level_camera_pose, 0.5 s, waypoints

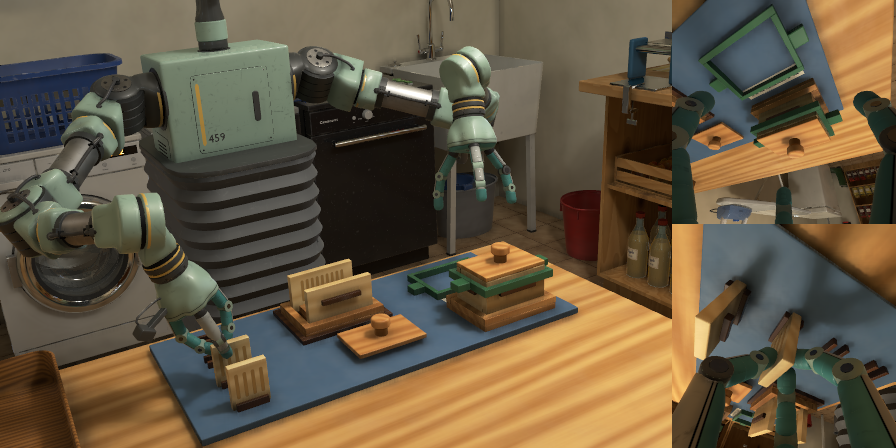R -217 544 976, 33 93 17, -44 -1 90, 11, tips 0 -15 147, 11 8 146, -8 8 145. L 225 446 1282, 1 91 -40, 89 17 41, 140, tips 0 78 147, 67 -39 147, -68 -39 147. Base. Camera 622, -3 35 94, 100 8 0
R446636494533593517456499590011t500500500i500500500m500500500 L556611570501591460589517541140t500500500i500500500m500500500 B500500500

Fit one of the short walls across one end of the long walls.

R446636494534593517455501589014t500529482i477480481m519480482 Lm501500499
